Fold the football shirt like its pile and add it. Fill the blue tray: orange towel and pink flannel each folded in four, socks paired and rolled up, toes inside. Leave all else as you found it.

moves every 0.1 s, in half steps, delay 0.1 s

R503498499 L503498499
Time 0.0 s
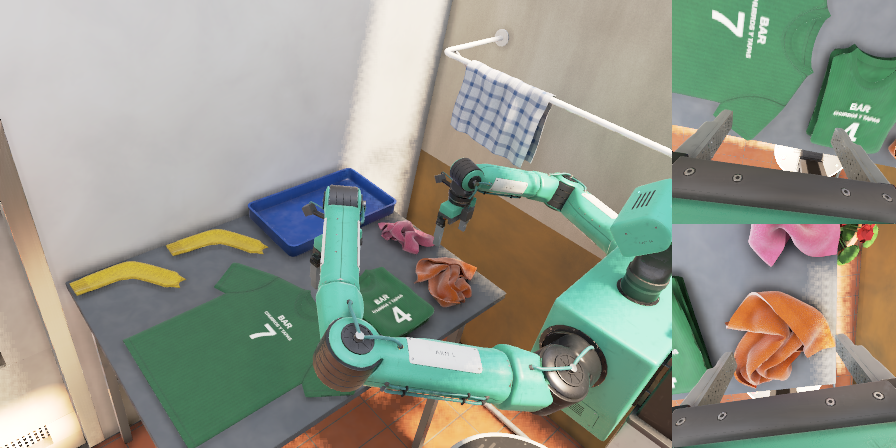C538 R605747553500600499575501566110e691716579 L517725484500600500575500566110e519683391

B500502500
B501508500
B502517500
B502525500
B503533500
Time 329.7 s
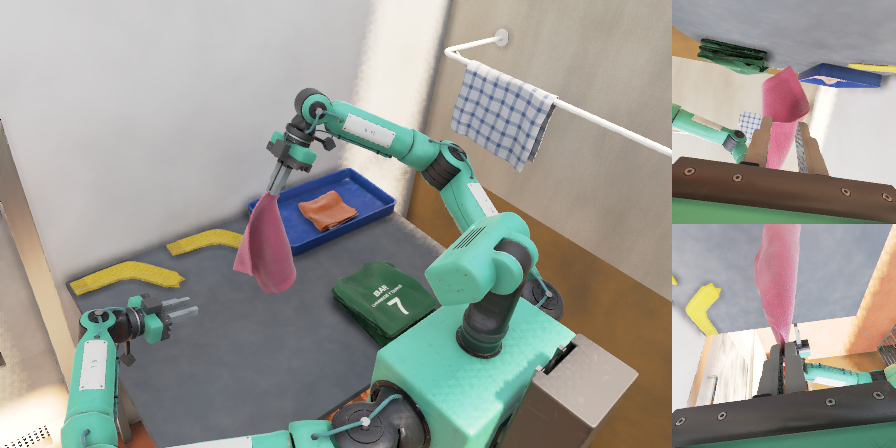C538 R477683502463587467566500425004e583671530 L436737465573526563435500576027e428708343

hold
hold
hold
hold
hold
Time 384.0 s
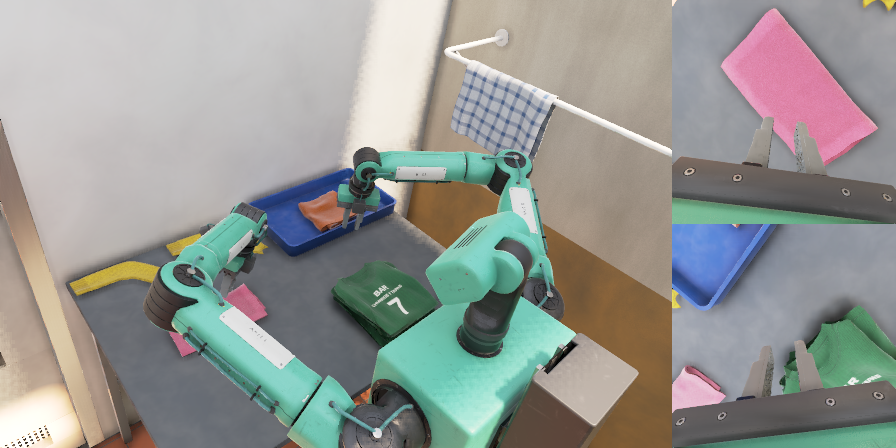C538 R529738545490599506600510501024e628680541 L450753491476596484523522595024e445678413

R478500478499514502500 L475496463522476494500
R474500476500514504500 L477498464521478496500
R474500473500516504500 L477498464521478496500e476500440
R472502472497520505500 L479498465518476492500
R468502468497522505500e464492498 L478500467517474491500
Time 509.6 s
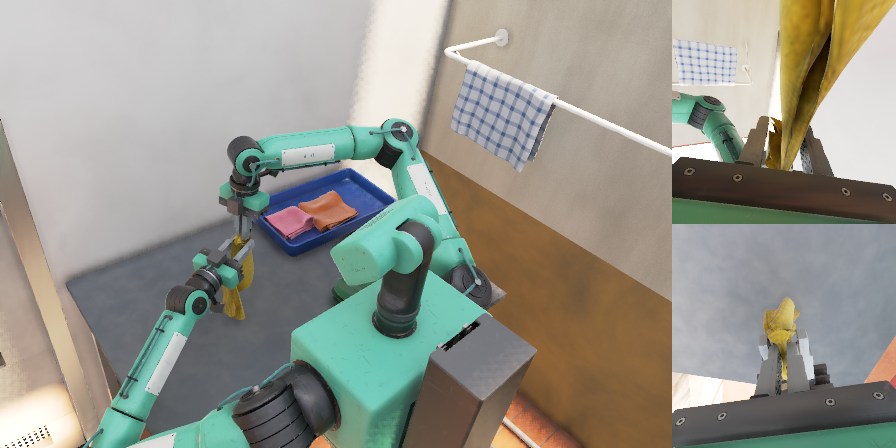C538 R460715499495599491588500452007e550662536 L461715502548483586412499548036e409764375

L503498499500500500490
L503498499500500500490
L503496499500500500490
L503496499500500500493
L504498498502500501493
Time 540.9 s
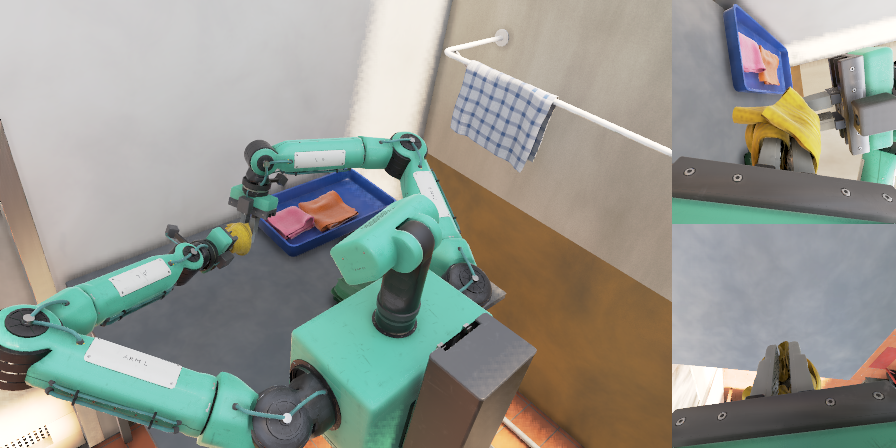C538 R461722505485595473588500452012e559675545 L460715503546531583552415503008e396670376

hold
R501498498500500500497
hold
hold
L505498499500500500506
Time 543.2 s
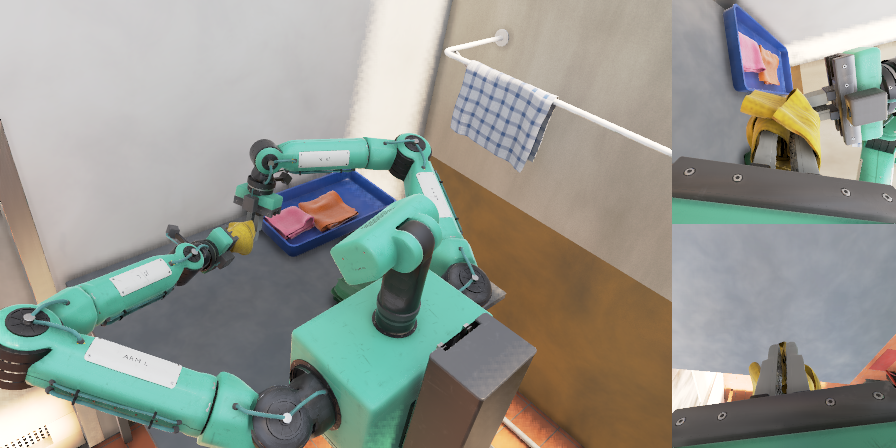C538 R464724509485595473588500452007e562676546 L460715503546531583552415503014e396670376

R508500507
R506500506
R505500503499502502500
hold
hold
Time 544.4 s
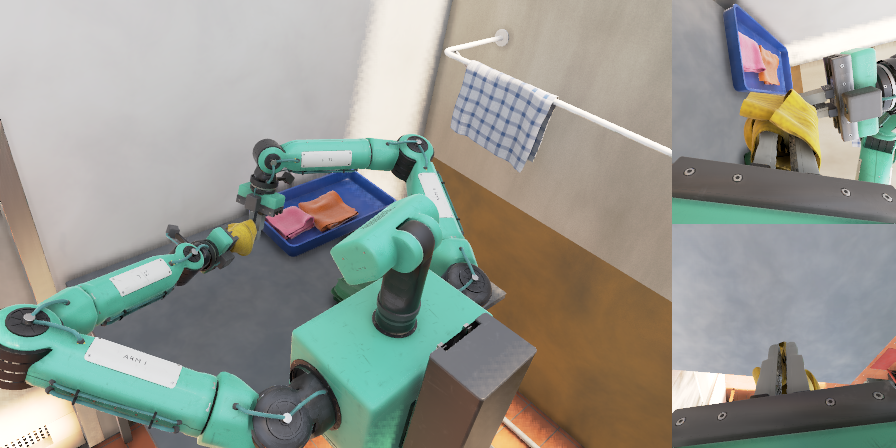C538 R465724511485595473587500451007e564677547 L460715503546531583552415503014e396670376

R497494489
R497494489
R497494489
R497496489
R497496489e490490494
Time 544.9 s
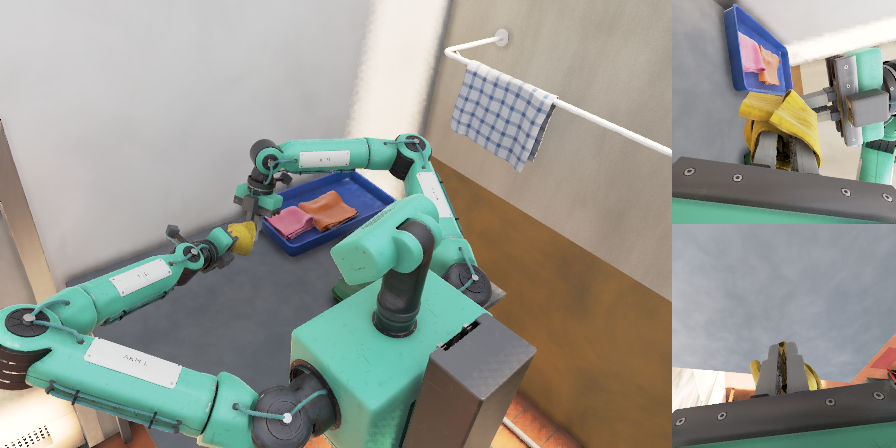C538 R463724508485595473587500451007e563676546 L460715503546531583552415503014e396670376

R498496492e491492495
R499494493
hold
R501498498
hold
hold
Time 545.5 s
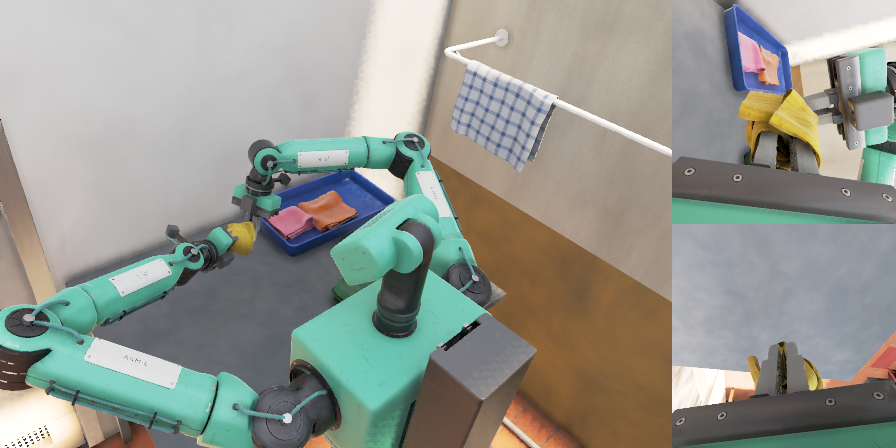C538 R463723507485595473587500451007e562675545 L460715502546531583552415503014e396670376

R501498498500500500540 L503498499500500500493
R501498498500500500540 L503498499500500500493
R503498499500500500540 L503498499500500500494
R503498499502500501540
R503498499502500501540
R503498499500500500523
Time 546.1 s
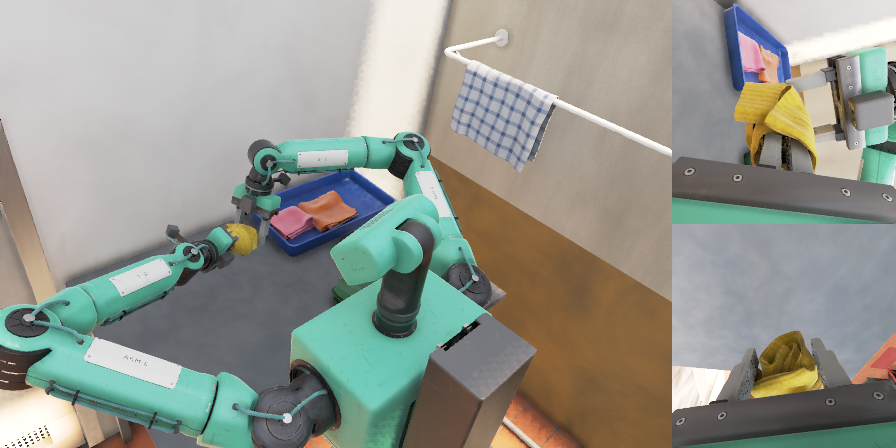C538 R463723507484595474587501451080e561675545 L460715503546531583552415503006e396670376

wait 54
L503498499
hold
hold
L503498499
hold
R501498498500500500514
R498498496
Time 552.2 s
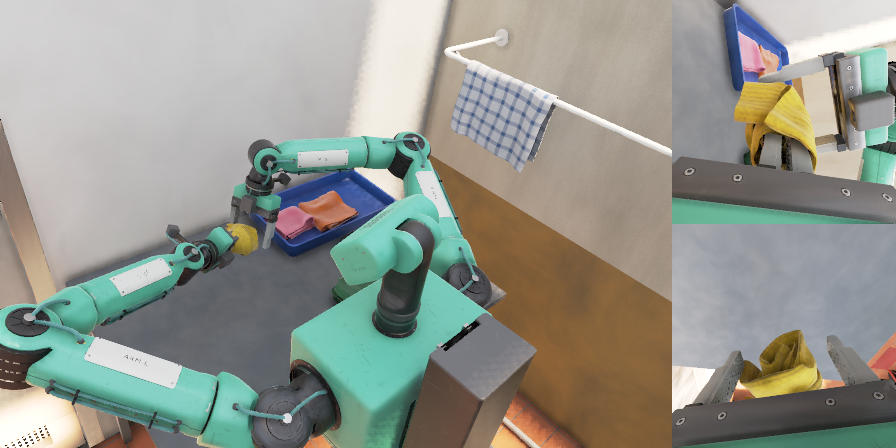C538 R463723507485595473587500451093e561675545 L460715503546531583552415503006e396670377

R492496493
R490494490
R489494487
R487494486
R488494484
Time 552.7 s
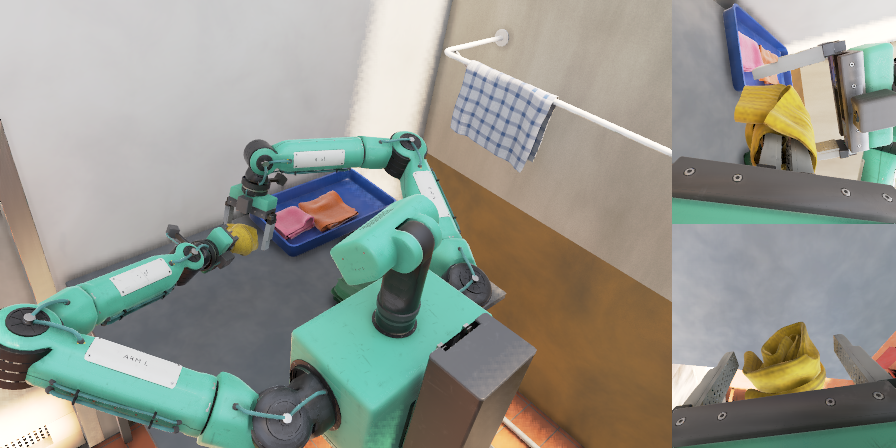C538 R460722505485595473587500451107e559674544 L460715503546531583552415503006e396670377

R489494482
R491494483
R493494480
R494496478
R496496484
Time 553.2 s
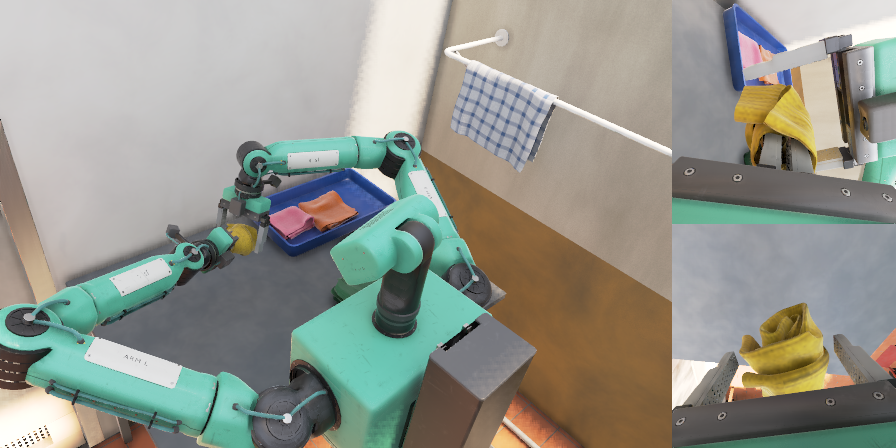C538 R457721500485595473587500451107e554673542 L460715503546531583552415503006e397670377

R499496490
hold
R504498498
hold
hold
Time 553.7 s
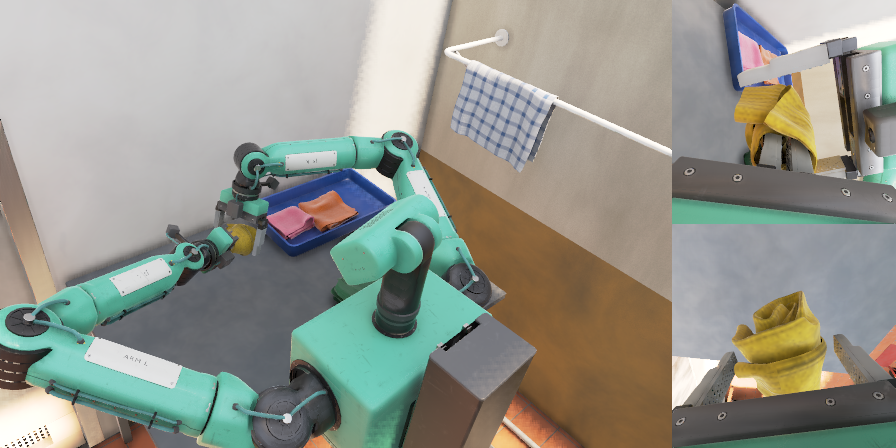C538 R456721498485595473587500451107e553673542 L460715503546531583552415503006e396670377

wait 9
R504498498500500500497
R506498497501500498496
R506498497
R505500496500498500497
hold
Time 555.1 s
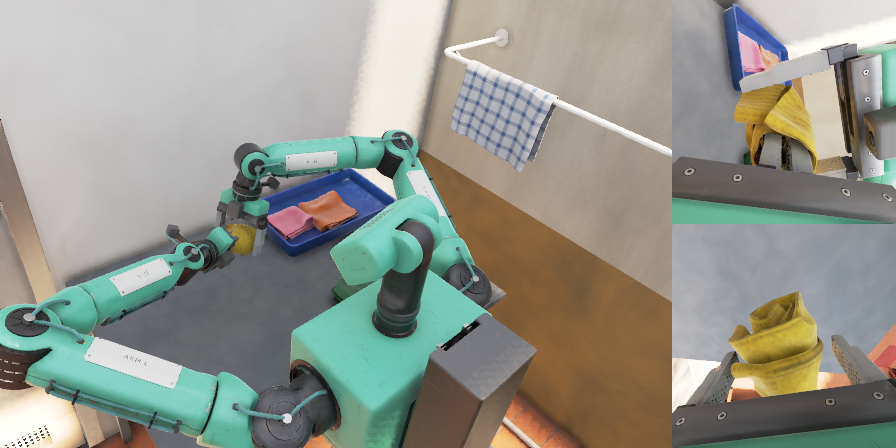C538 R457721498486595474587500451099e553672542 L460715503546531583552415503006e396670377

R503498499500500500497
hold
R503498499500500500497
hold
R503498499500500500497
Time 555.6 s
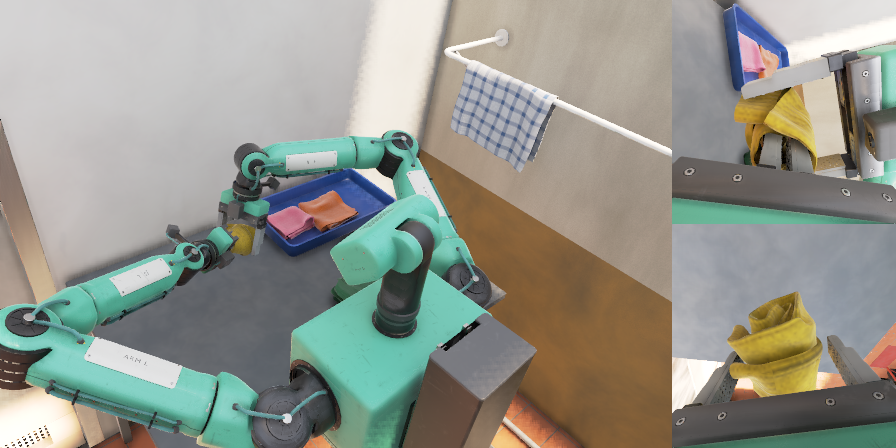C538 R457721498486595473588500452094e553673542 L460715503546531583552415503006e396670377

hold
R503498499500500500497
hold
R503498499499500502497
hold
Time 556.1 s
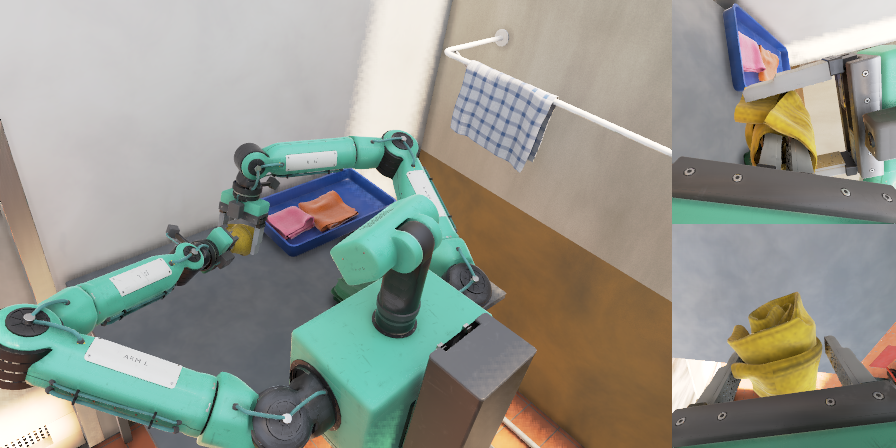C538 R457721498486595473588499452084e553673542 L460715503546531583552415503006e396670377

R503498499500500500497
hold
R501500498500500500497
hold
R503498499500500500497
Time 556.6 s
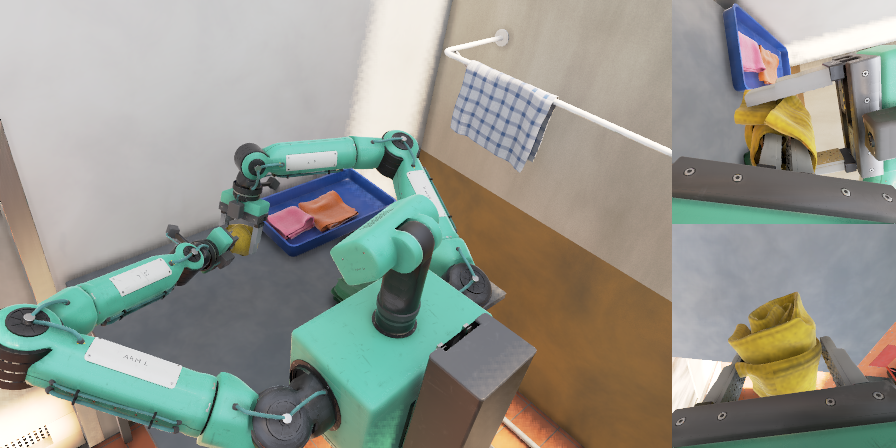C538 R457721498486595473588500452079e553673542 L460715503546531583552415503006e396670377

hold
R503498499500500500497
hold
R503498499500500500497
hold
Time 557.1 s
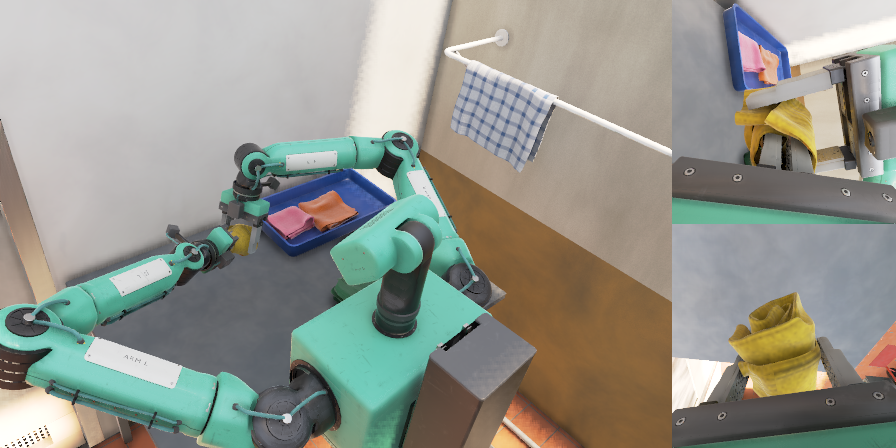C538 R457721498486595473588499452070e553673542 L460715503546531583552415503006e396670377

R503498499500500500497
hold
R501498498500500500497
hold
R503498499500500500497
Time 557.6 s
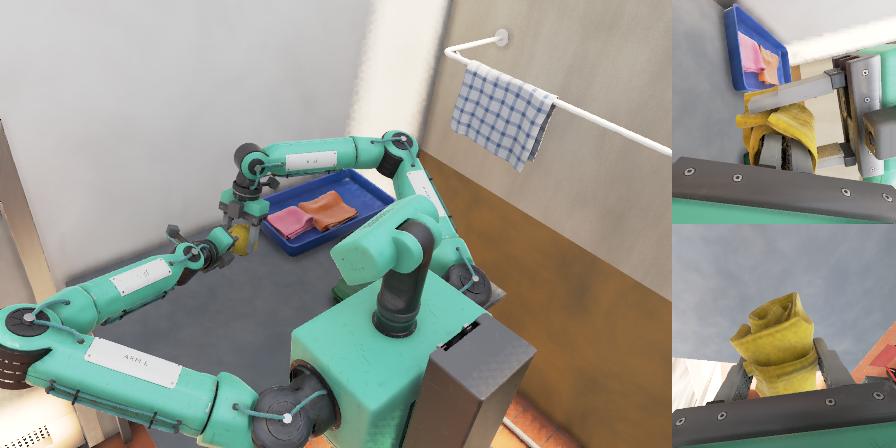C538 R457721498486595473588499452064e553673542 L460715503546531583552415503006e396670377

hold
R503498499500500500497
hold
R503500499502500501497
hold
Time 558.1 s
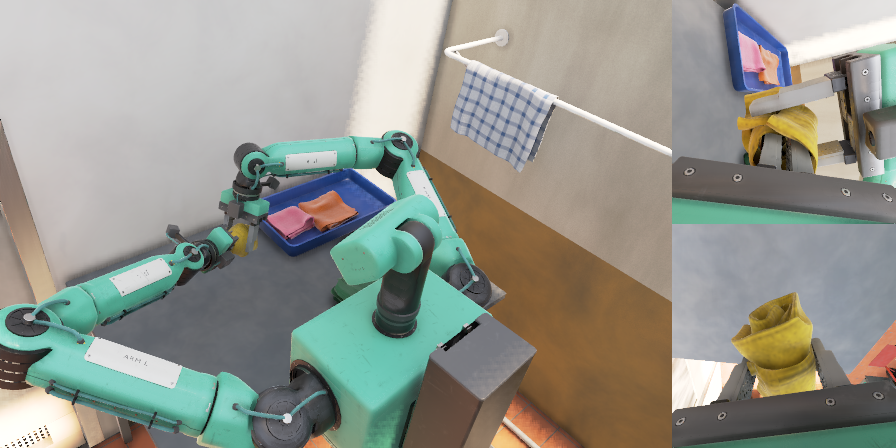C538 R457721498486595473588499452055e553673542 L460715503546531583552415503006e396670377

R503498499499500502497
hold
R503498499500500500497
hold
R501498498500500500497
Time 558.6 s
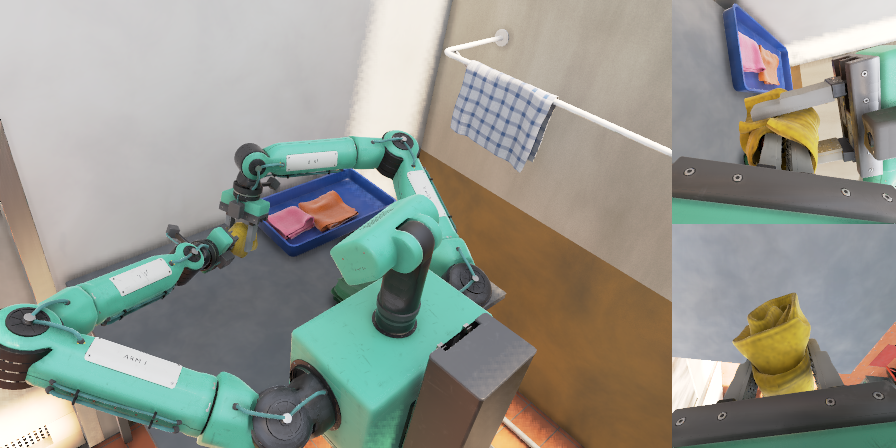C538 R457721498486595473588499452049e553673542 L460715503546531583552415503006e396670377

hold
R503498499500500500497
hold
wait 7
R503498502
R504500505
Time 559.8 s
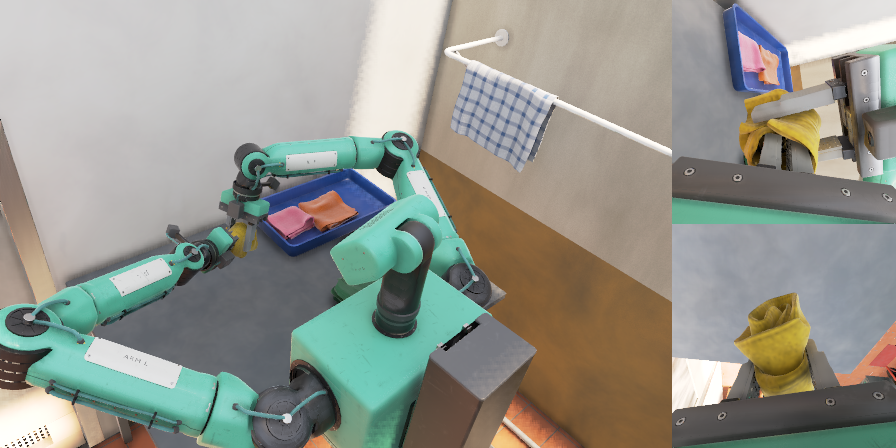C538 R457721498486595473588499452044e553673542 L460715503546531583552415503006e397670377

R506500506
R508500507
R508502507
R507502508
R507502508
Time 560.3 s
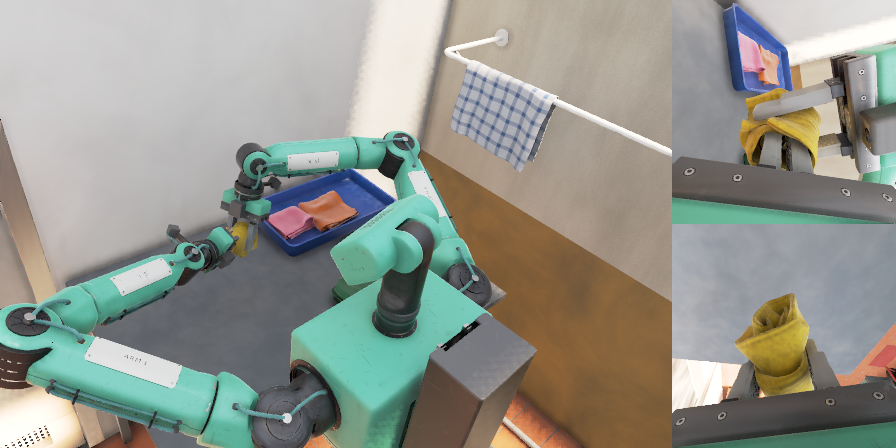C538 R458721499486595473588499452044e554674543 L460715503546531583552415503006e396670377

R507502508
hold
R505500503
hold
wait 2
L501496498500500500506
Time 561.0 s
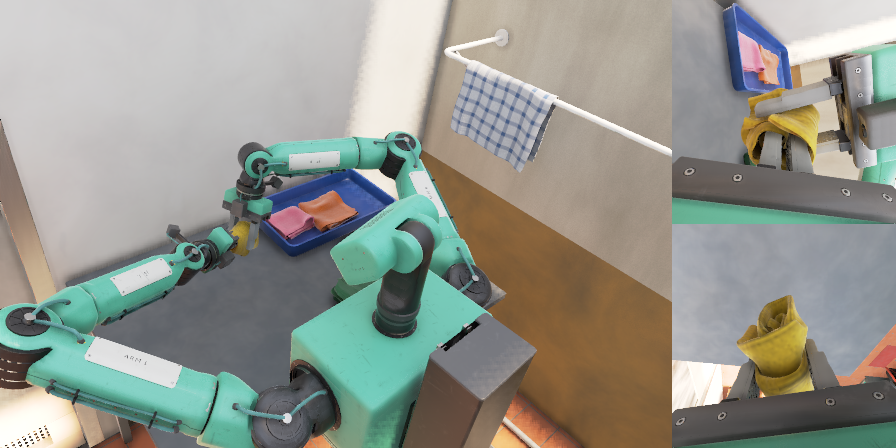C538 R458722500486595473588499452044e555674543 L460715503546531583552415503006e396670377

hold
R502498501500500500497
R503498499500500500496
hold
hold
hold
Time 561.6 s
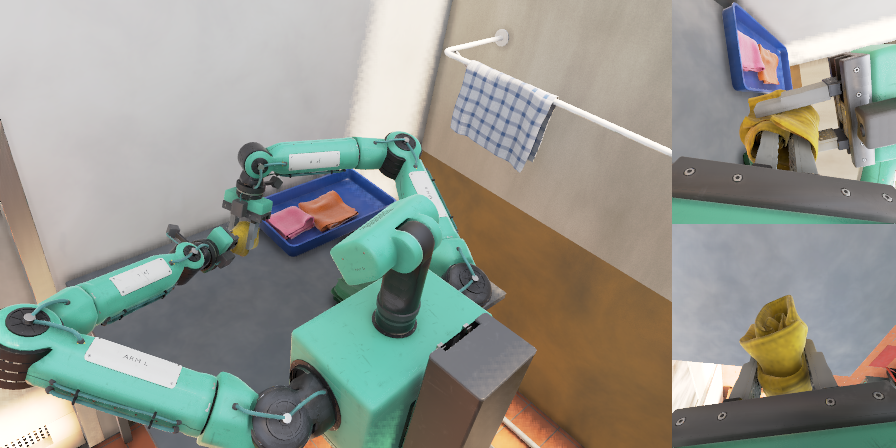C538 R458722501485595473588500452042e555674543 L460715503546531583551414503012e396670377

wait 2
R504500500
R505500503
R506502506
R508502507 L499498497
R509502508
R509502508
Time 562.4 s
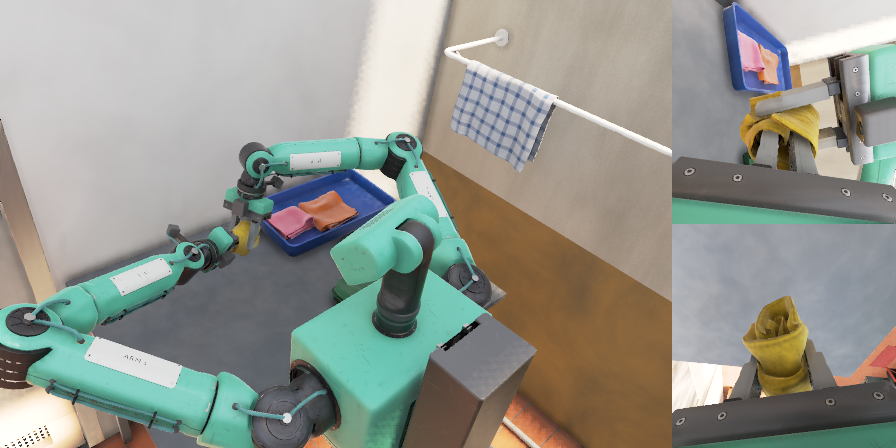C538 R459722502485595473588500452041e556674544 L460715503547531583551414503012e396670377

R509502508
R509502508
R508502507
R508502507500500500497 L501498498
R506500506500500500496e503496499
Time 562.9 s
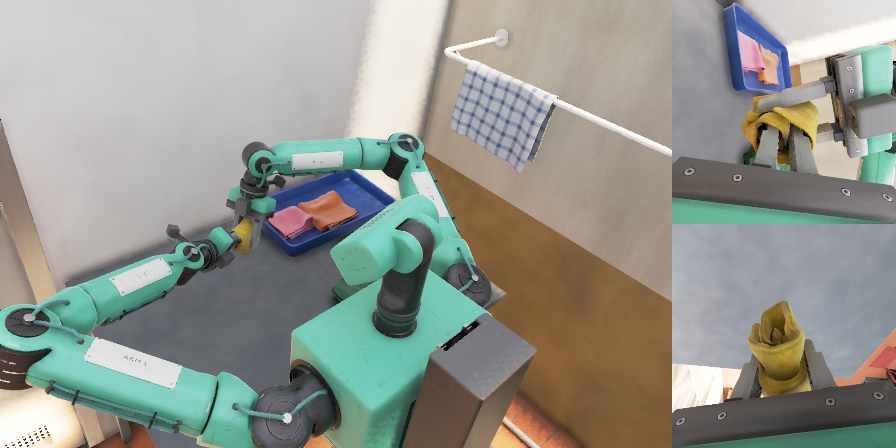C538 R460723504486595473588499452038e558675545 L460715503546531583552414503012e396670376

R507500504
R505500503500500500497
hold
R502500501500500500497
R503498499
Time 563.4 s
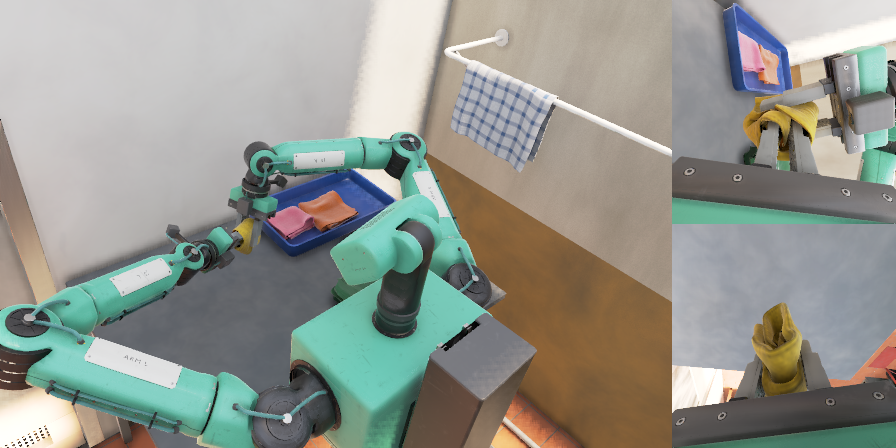C538 R461724505486595472588499452031e559675545 L460715503546531583552414503013e396670376

R503498499500500500497
hold
R503498499500500500497
hold
R501498498502500501497
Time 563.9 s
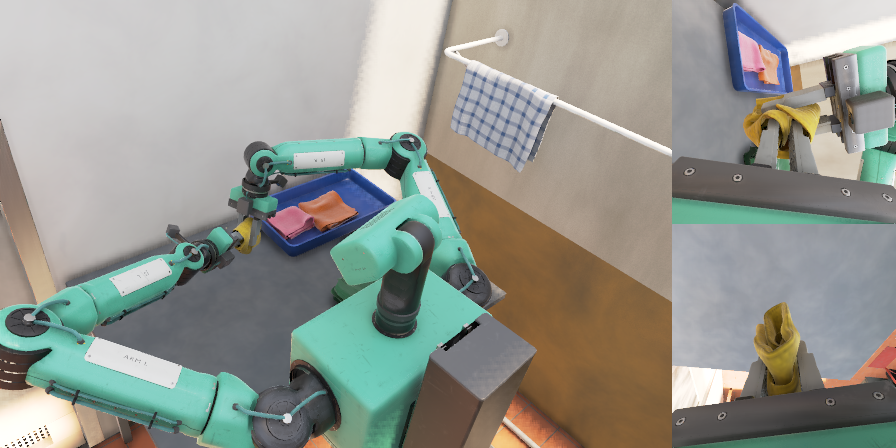C538 R461724505486595472588499452026e559675545 L460715503546531583552414503013e396670377

hold
R503498499500500500500
hold
hold
R503500502
R506502506
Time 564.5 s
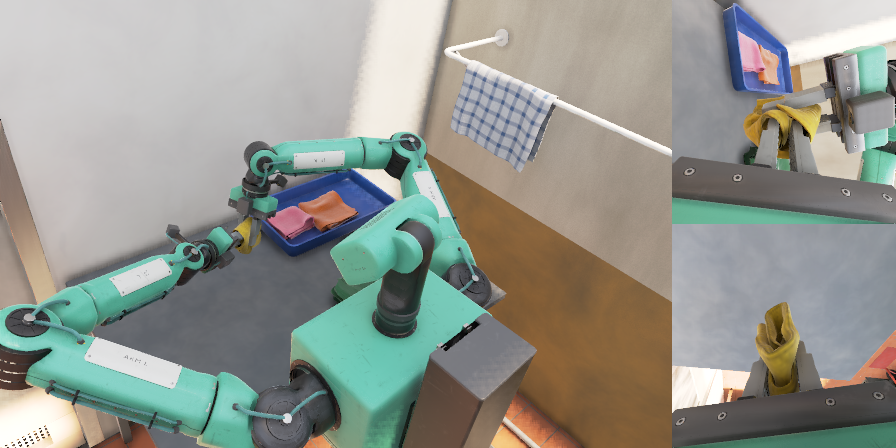C538 R461724505486595473588499452023e559675545 L460715503546531583552414503013e396670376

R508502509500500500497
R509502512500500500496
R511504513
R511504513
R511504513
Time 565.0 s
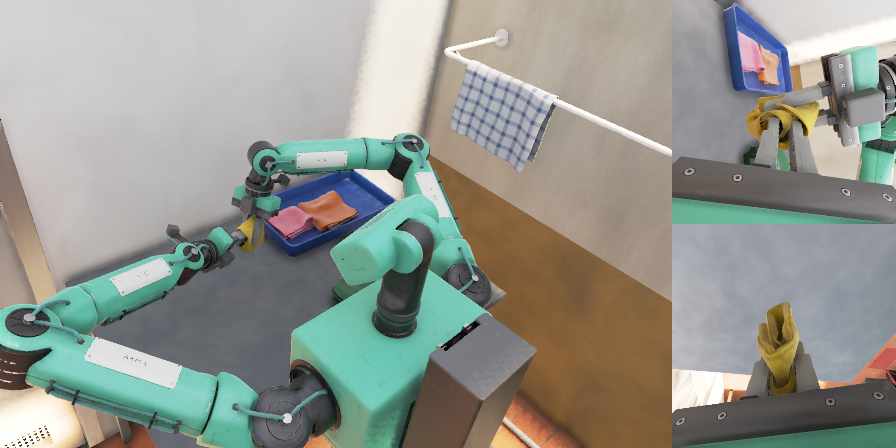C538 R463725508486595473588499452020e561676546 L460715503546531583552414503012e396670376

R509502512
R509502512
R511504513
R511504513
R509504512
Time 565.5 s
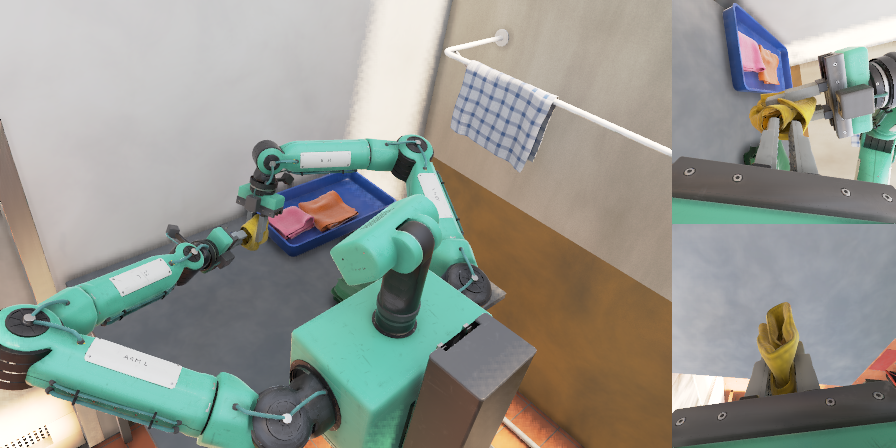C538 R465726512486595473588499452020e564677547 L460715503546531583552414503012e396670376

R507502511
R508502509
R507502508
R506500506
hold
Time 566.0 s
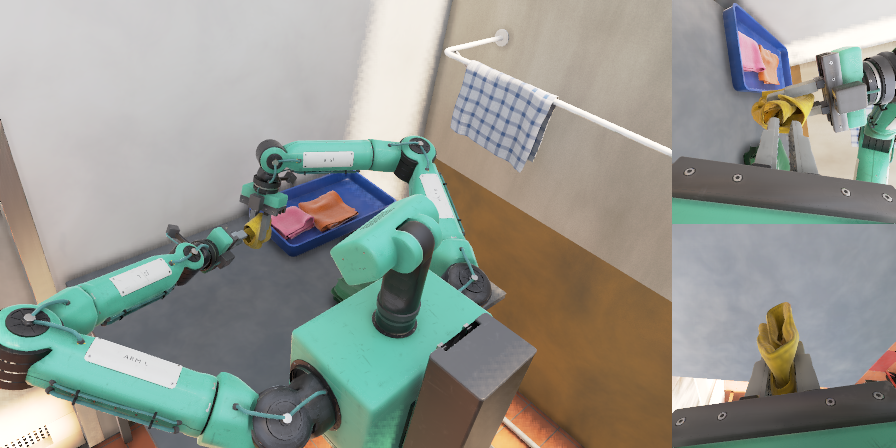C538 R467727515486595473588499452020e566679547 L460715503546531583552414503012e396670376

hold
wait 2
R510500515502502501500 L500498496498498499540
R521500532506504501500 L497498489499498497540
R533500551508506502500 L496498486498498496540
R538500563508508502500e547500506 L494500483496498495540
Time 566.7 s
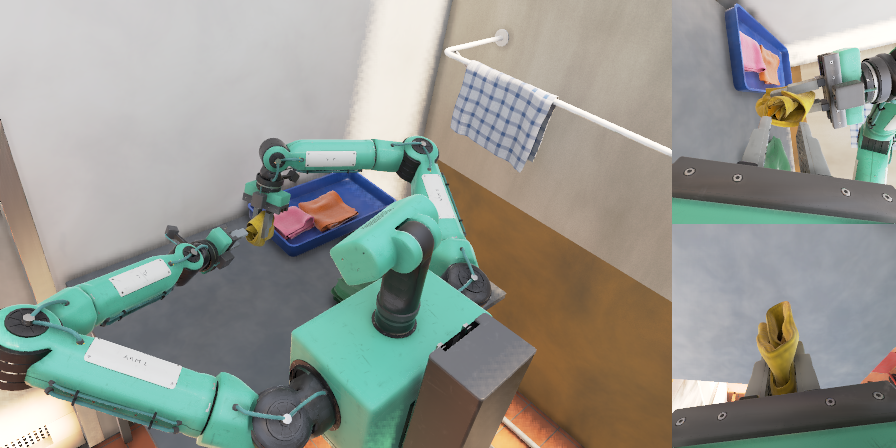C538 R470728521485596476587501450020e572679548 L459715501546531583550414504051e396670374

R539502568507510504500 L495500481497498494540
R539502568510510503500 L493500480499498495531
R540504567510508503500 L492500482499498495500
R540502567510508503500 L492500482497498494500
R541504569510510503500 L492500482497498494500
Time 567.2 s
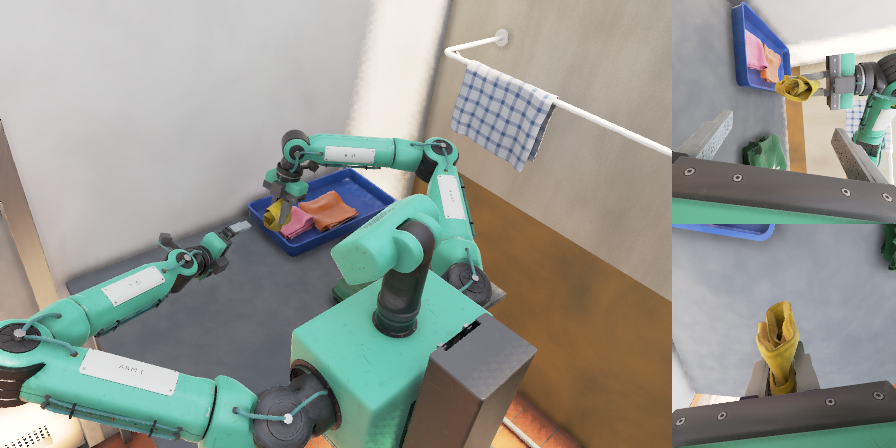C538 R479729537480597484582507444020e583680550 L457715497546530584546412507110e396672369

R540504567510510503500e542502499 L493498484496498495500
R540504567510508503500 L493500484496498495500
R543504566508506502500 L494500483499500495500e494520483
R543506566508506502500 L493498484499500495500e494524483
R540506567508508502500 L493498484498498496500e497516485
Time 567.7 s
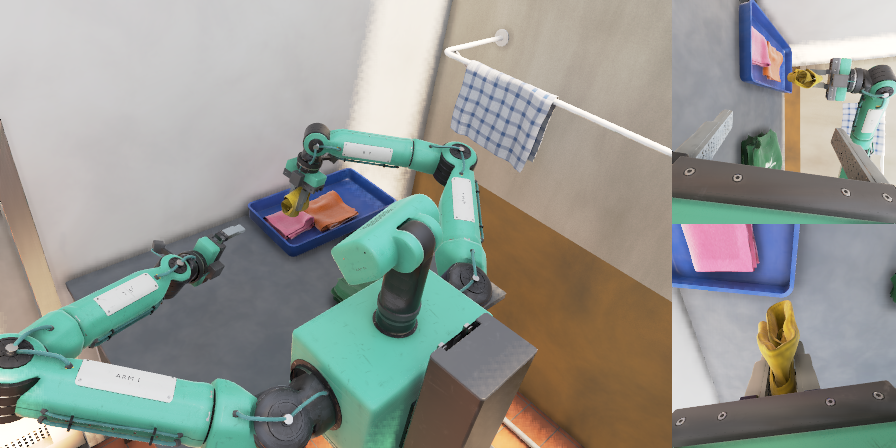C538 R490730557477597493577514438020e596682549 L455715493546531583541409511110e395674364

R540506567508508502500 L495500485498498496500
R541506565509506500500 L495498485498498496500
R541508565509506500500 L495500485497498494500
R543508566508508502500 L495500485497498494500
R543508566508508502500 L495500485498498496500
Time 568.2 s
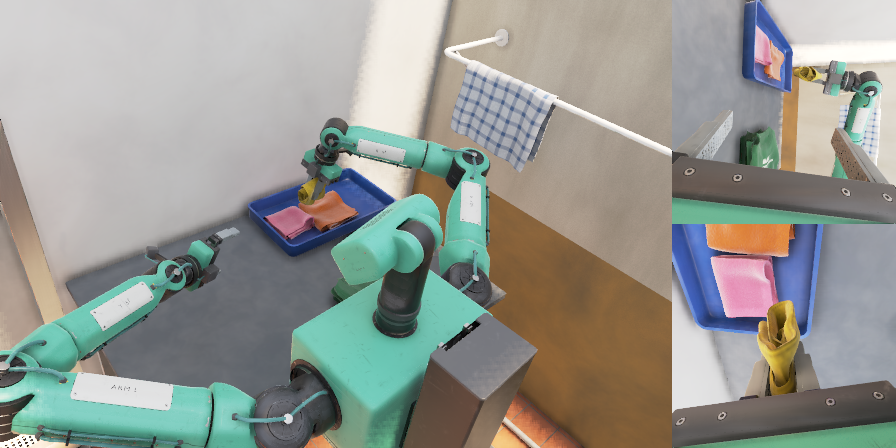C538 R501733575475597502573520435020e605686549 L453716489546531583537408514110e395677359

R543508566508506502500 L495498485498498496500
R541510565508506502500e518506497 L495498485498498496500e497520485
R542512563508508502500e515504497 L493500484499498495500e497522485
R541510562508508502500 L491500483499498495500e498518483
R543512561509506500500 L492498482498500496500
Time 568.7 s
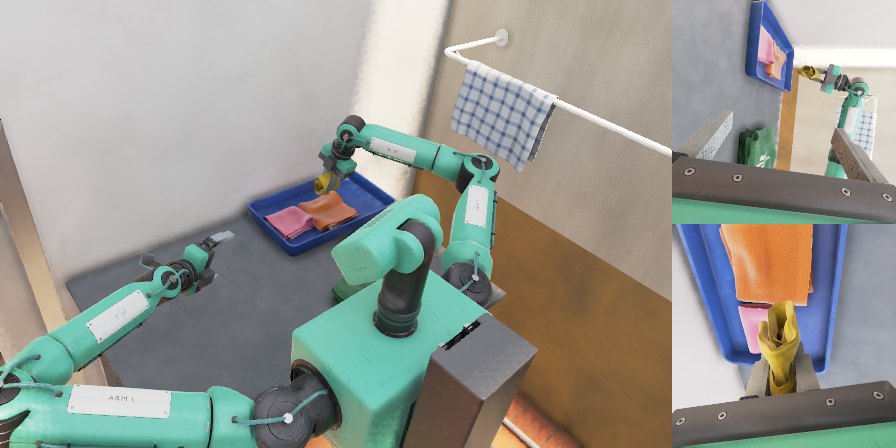C538 R513736594474596510568526432020e611688548 L451716486546531583532407517110e395679354

R543514561509506500500 L492498482496500495500
R544514560508508502500 L492500482497498494500
R546516561508508502500 L491500479497498494500
R546518561511506501500 L491500476497498494500
R546522561509506500500 L489500475496496491500
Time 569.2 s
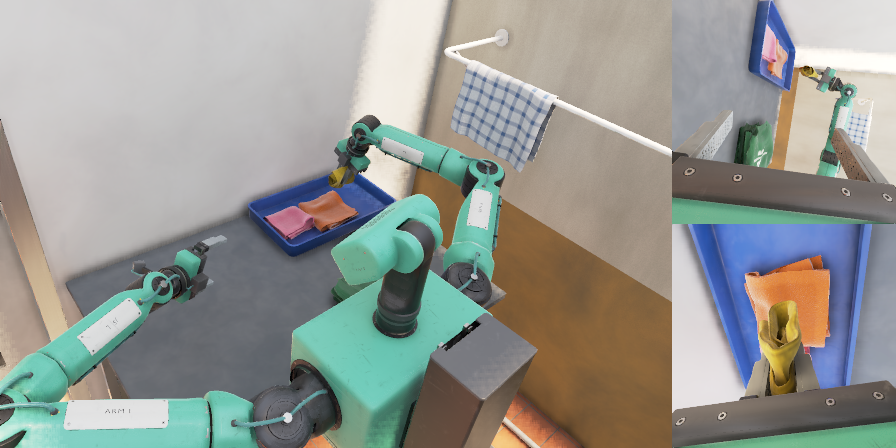C538 R526741613473594520563533430020e616693547 L448716481546531583527406521110e395684346

R548524562509506500500e502510501 L488500472496496491500
R549528560509506500500e503506499 L485500473495496493500
R544532555509506500500 L486500471495498493500
R539536548509506500500 L486500471496498491500
R533540539509504500500 L486500471496496491500
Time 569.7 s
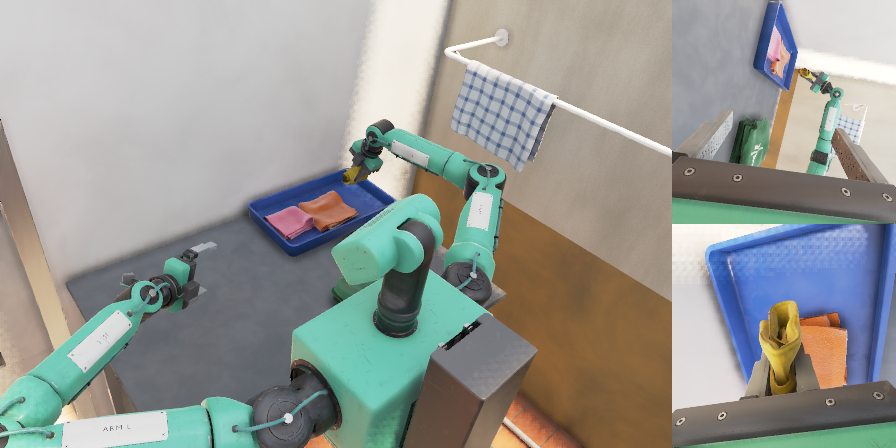C538 R538750630474592529559538429020e617696547 L444717474546531583518405525110e397688337

R524544530 L489500475495496493500
R518546522502502501500 L491500479497498494500
R513542514 L491500483
R508530507 L494500487498500496500
R504514500
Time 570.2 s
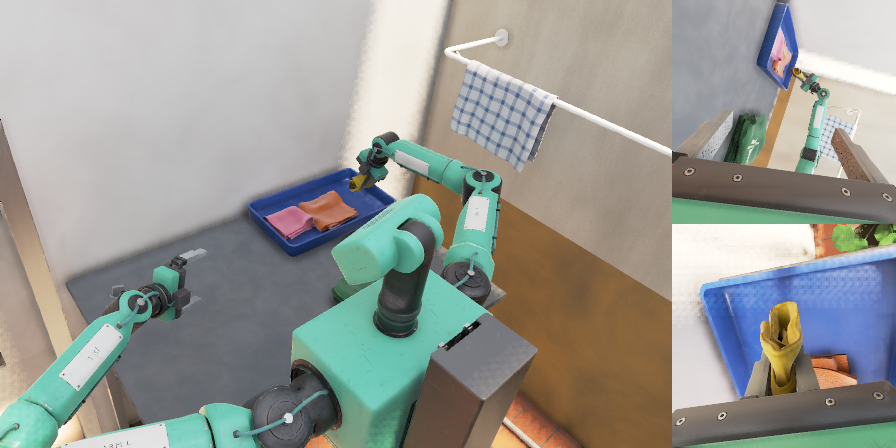C538 R544761637474591531558541429020e617700547 L441717469546531583512405528110e399691331

hold
hold
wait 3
R499496497 L500498496
hold
R499496497
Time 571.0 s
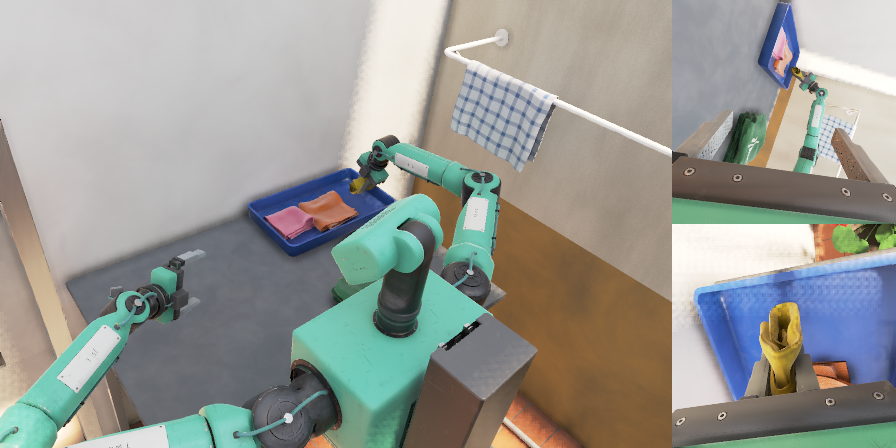C538 R544763637474591532558541429020e617701547 L441717468546531583511405529110e399691330

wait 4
R500500500
R500504500
R500508500
R500508500
R502508501
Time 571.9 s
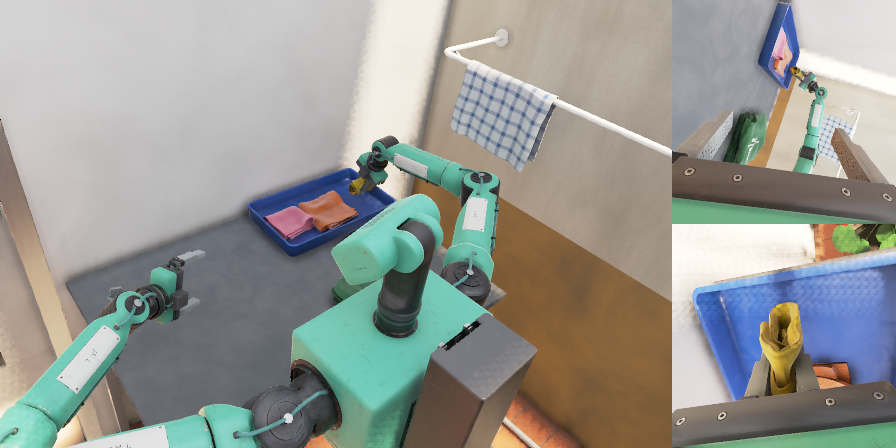C538 R544765637474591532558541429020e616701548 L441717468546531583511405529110e399691330

R502508501
R500508500
R500508500
R500508500
R500508500
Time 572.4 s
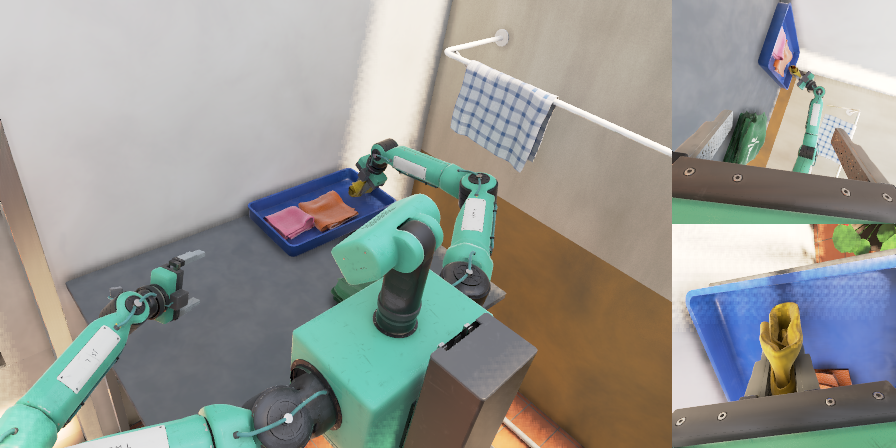C538 R544768638474591532558541429020e615703548 L441717468546531583511405529110e399691330

R500508500
R501508498
R501508498
R501508498
R499508497
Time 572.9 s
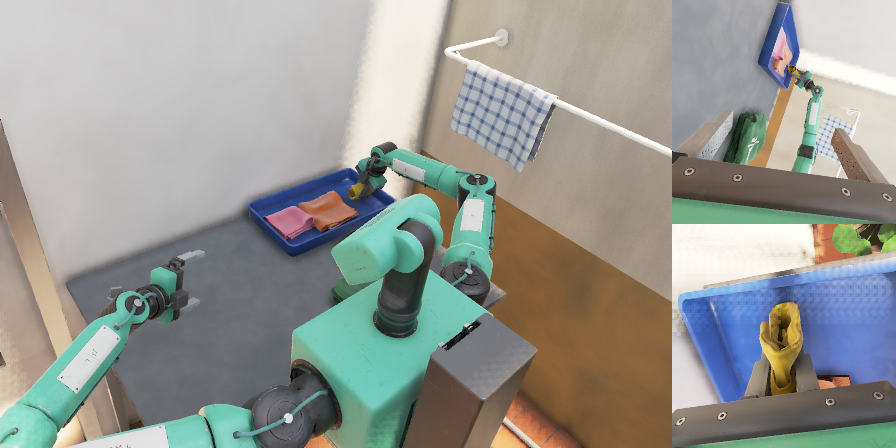C538 R544771639474591532557541429020e614704548 L441717468546531583511405529110e399691330

R499508497
R499508497
R501508498
R501508498
R501508498
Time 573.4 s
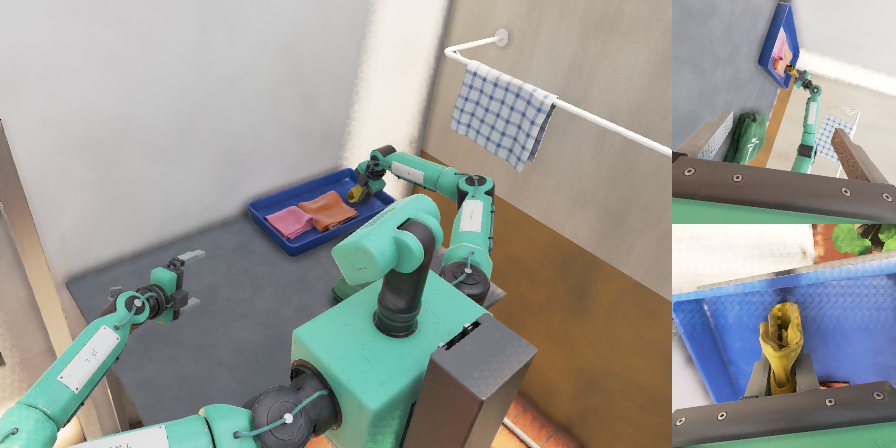C538 R544774639474591532558541429020e614705548 L441717468546531583511405529110e399691330

hold
hold
hold
R499498497500500500535
hold
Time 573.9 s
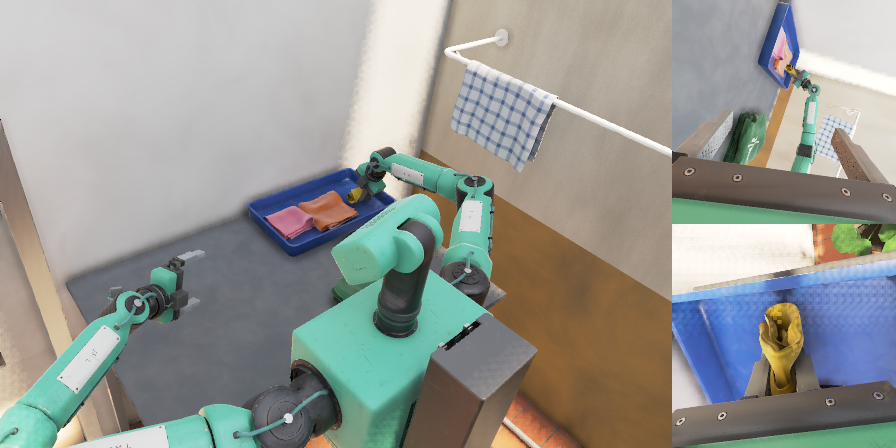C538 R544775639474591532558541429020e614705548 L441717468546531583511405529110e399691330

R501498498
hold
hold
hold
hold
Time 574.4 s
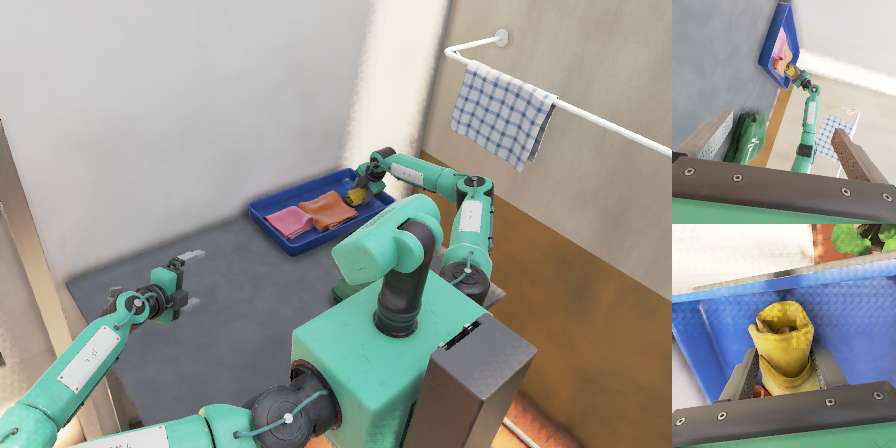C538 R544775639474591531558540429055e614705548 L441717468546531583511405529110e399691330

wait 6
R502494497500500500527
R502492497
R502490497
R500492496
R501492494
